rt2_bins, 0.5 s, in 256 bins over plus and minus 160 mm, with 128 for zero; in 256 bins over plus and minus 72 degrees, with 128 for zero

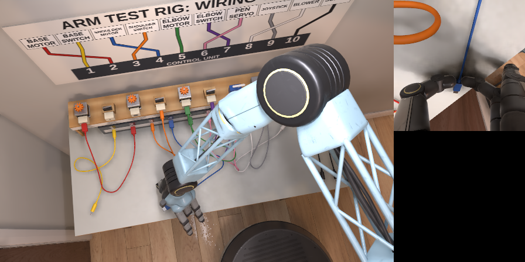R 474 385 7, -14 16 -98, -87 -48 4, 10, tips 0 -19 158, 30 106 172, 0 14 160, -30 109 169. Base. Camera 362 338 1157, 28 -8 -96, -27 -96 0

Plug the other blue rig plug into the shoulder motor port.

0 128 128 147 128 128 128 255 128 127 129 128 128 128 128 130 129 128 121 132 128 128 128
